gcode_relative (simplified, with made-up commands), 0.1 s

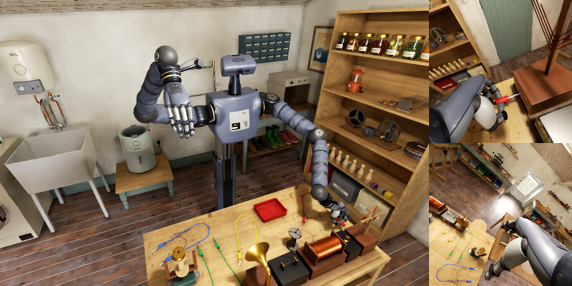R 499 -386 1497, 0 0 -100, 100 0 0, 96, tips 15 -12 123, 21 106 124, 4 106 125, -13 107 122, -28 104 102. L 657 297 888, 34 1 -94, 4 -100 0, 2, tips 18 -34 106, 18 -57 108, 6 -45 62, -10 -43 56, -22 -41 51. Base. Camera 1133 -510 1798, -82 28 -50, 35 94 -4

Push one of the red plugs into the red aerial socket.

T2 G91 G1 X2.4 Y0.1 Z0.3 A0.0 B0.0 C0.0 S0.0
